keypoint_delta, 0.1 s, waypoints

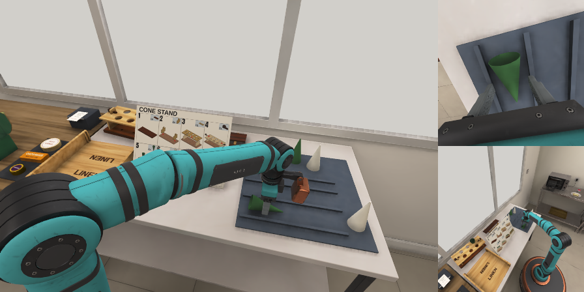R 170 656 523, 0 100 0, 21 0 98, 68. Camera 700, 0 61 79, 100 -1 0

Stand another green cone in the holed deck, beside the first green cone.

R445500510571490487571489487
